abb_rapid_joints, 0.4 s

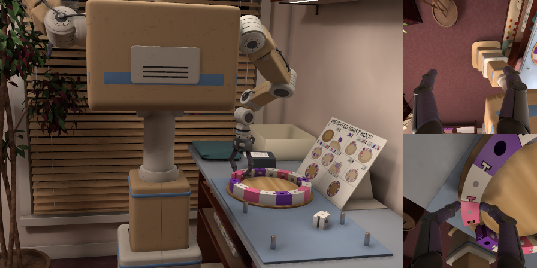R joints 38 45 -65 73 -63 -26 -114, 327 -381 817, -1 1 -100, -79 -61 0, 34, tips 0 -25 145, 0 26 147. L joints 147 40 -112 121 -84 44 -105, 297 280 1288, 0 0 -100, 0 -100 0, 126, tips 0 75 146, 0 -74 147. Torso joints 664. Base. Camera -1326 162 1390, 95 -21 -23, -21 -98 4
T_ROB_R: MoveAbsJ [38.0,45.5,-65.4,73.1,-63.5,-26.3,-114.3], vmax, fine, tool0;
T_ROB_R: g_MoveTo 34.0;
T_ROB_R: Set_thumb [0.0,-24.5,145.5];
T_ROB_R: Set_index [0.0,26.1,146.5];
T_ROB_L: MoveAbsJ [146.7,40.4,-112.1,121.3,-83.6,44.2,-105.0], vmax, fine, tool0;
T_ROB_L: g_MoveTo 126.1;
T_ROB_L: Set_thumb [0.0,74.6,146.0];
T_ROB_L: Set_index [0.0,-74.0,146.6];
Set_torso [664.2];
Set_base [0.0,0.0,0.0];

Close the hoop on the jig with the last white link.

T_ROB_R: MoveAbsJ [38.4,46.2,-65.0,74.6,-64.7,-26.5,-113.1], vmax, fine, tool0;
T_ROB_R: g_MoveTo 40.8;
T_ROB_R: Set_thumb [0.0,-28.9,145.4];
T_ROB_R: Set_index [0.0,28.1,146.5];
